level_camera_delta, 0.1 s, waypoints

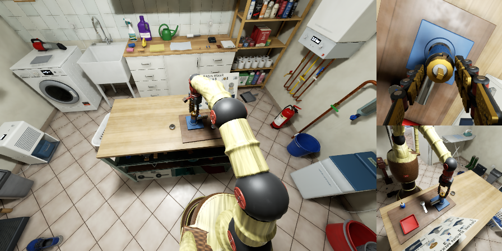R 49 735 647, 1 100 0, -56 0 83, 52. Camera 1736, 0 81 58, 100 0 0

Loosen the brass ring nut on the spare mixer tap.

R500499501500575500500
